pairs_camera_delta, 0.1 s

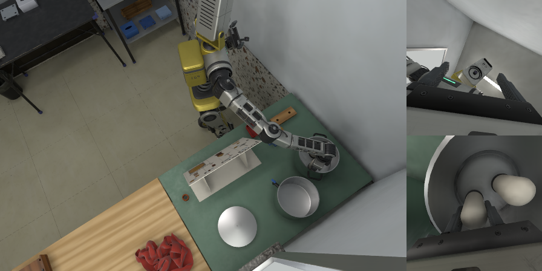R 600 152 1434, 10 39 92, 53 -80 29, 47. L 195 -566 1484, 10 5 -99, -33 -94 -8, 110. Base. Camera 1525, -10 -39 -92

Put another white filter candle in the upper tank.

R: position x=+1 y=+3 z=+7 rotation rx=+0.0 ry=+0.1 rz=-0.1 grip=-10 | L: position x=-1 y=+0 z=+0 | base forward=+0 left=+0 turn_left=+0.0
